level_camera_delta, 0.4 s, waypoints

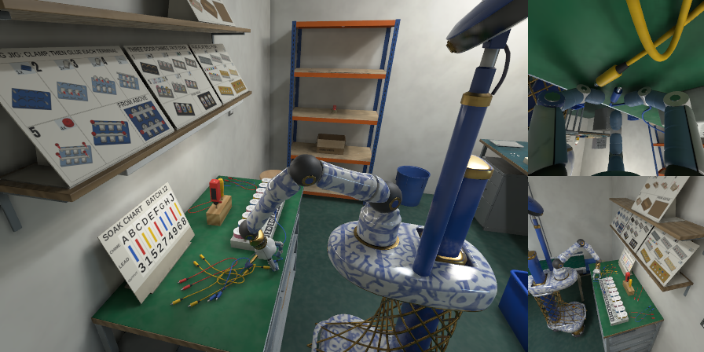R 46 827 901, 40 86 32, -20 -26 95, 28, tips 0 -26 133, 17 11 132, -18 10 132. Base. Camera 837, 0 43 90, 100 0 0

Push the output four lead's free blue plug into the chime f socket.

R499438513488500516498t500504500i500500500m500500500 B500500500
